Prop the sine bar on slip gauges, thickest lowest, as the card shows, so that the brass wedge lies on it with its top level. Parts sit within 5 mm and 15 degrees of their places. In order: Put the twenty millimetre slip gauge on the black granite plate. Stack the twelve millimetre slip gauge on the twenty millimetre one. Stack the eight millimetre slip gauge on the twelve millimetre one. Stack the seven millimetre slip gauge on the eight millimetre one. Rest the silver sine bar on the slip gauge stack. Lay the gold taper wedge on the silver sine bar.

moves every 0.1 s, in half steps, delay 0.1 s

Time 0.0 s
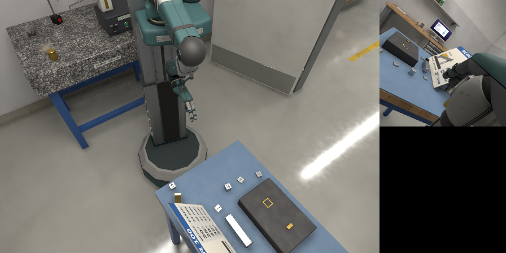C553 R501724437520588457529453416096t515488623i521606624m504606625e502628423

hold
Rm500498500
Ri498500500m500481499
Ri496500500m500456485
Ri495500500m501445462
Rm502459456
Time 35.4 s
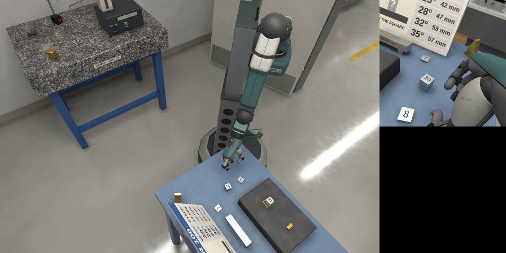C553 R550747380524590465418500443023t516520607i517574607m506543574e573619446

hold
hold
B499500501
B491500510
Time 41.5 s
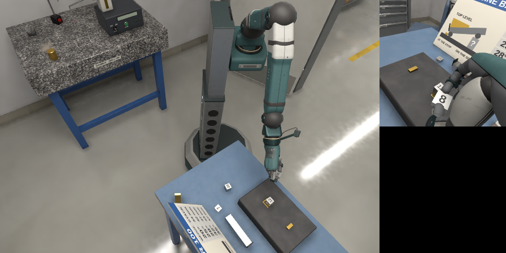C553 R590727359541588476449500414011t518528607i518563608m506545565e578612450

B525499471
B538499457
R502500499 B549498448
B557497438
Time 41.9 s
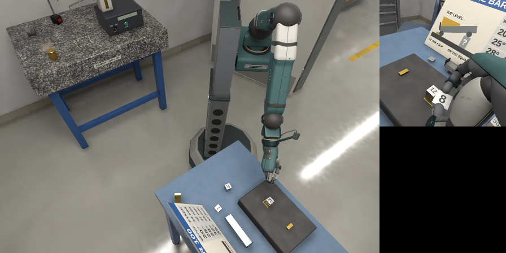C553 R586727356539588472441500419011t518528607i518563608m506545565e582612448

B561496432
B562496431
B560496434
B556497439
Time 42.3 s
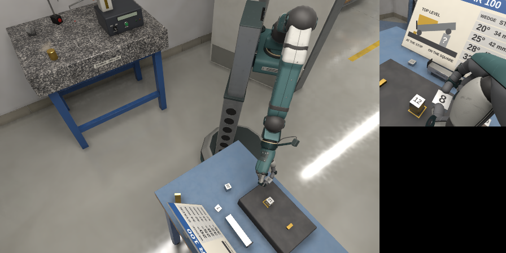C553 R578727352532588464426500433011t518528607i518563608m506545565e593612443

B548498448
B537498459
B525499471
R496498502 B512499488
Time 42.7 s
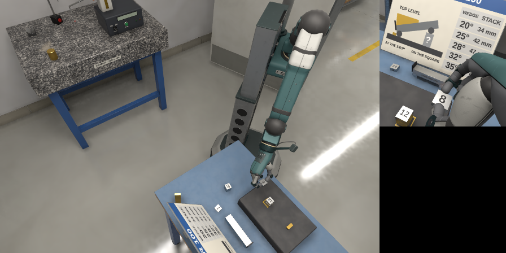C553 R572727350526588460416500445011t518528607i518563608m506545565e601612437

R500498500
hold
R501500502
hold
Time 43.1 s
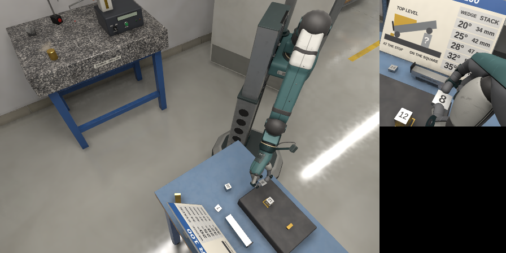C553 R572727349526588460416500446011t518528607i518563608m506545565e603612436

R502500499
hold
hold
hold
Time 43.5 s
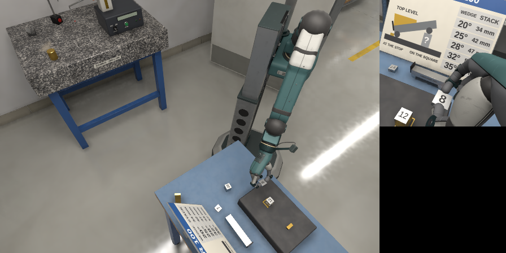C553 R572727349526588460416500446011t518528607i518563608m506545565e603612436

R512514488501496502500 B500500500
R522532475503492503500
R532548464503488503500
R538556459504486505500
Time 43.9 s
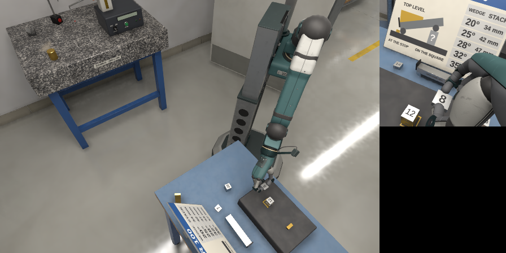C553 R575732346527589462418500442011t518528607i518563608m506545565e603615434

R537552466502488504500i500495498
R529544476502490504500t499503498
R517534488i501494497m500500499
R505524496t499502499i501495498
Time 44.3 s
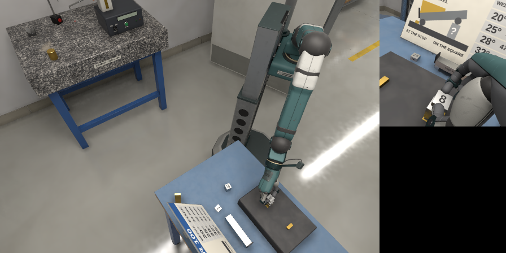C553 R583743339528590466424499435010t518529607i518563608m506545565e605625427

R502512499t500501499
hold
Rm500500501
hold
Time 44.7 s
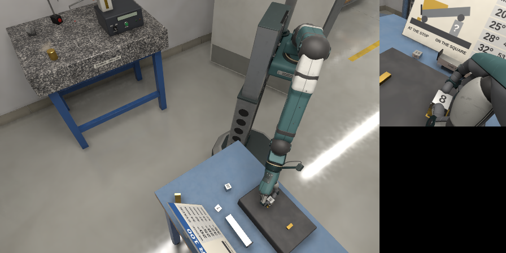C553 R583745339528590466424499435011t518528607i518563608m506545564e605628426

Ri501497498
Rt500501500i500499500m500500499
Rt500499500i500501500m500500499
Rt499496500i499503500
Rt499494500i499505500
Rt499491500i499510499m500499505
Rt499495500i499508500m500500506
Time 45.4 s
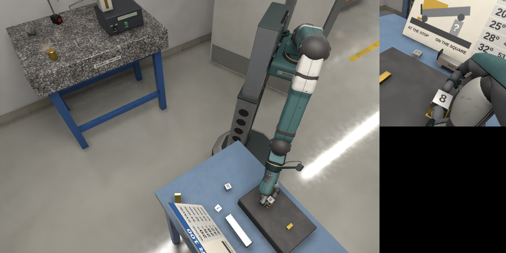C553 R583745339528590466424499435018t517524607i517568608m506545564e605628426

Ri500504500m500500506
R500496500m500500505
R499478498m500499504
R495462498m500499503
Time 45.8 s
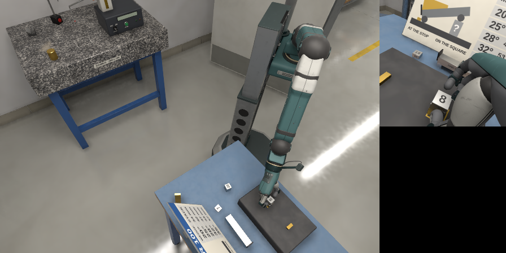C553 R583745339528590466424499435024t516520607i517574608m506544572e605628426

R476464487500502500500
R453480473502504499500
R433502464503506501500
R424518464503508501500
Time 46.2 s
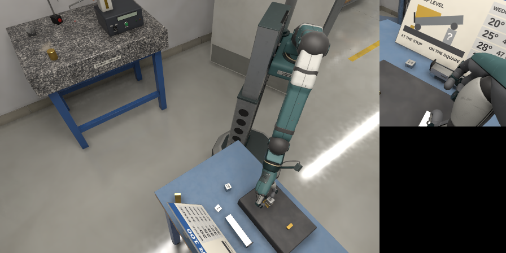C553 R576739335527590466422499437024t516520607i517574608m506543574e604625427

R430524470502508499500
R440524479500506500500
R463526491
R483526497498502501500
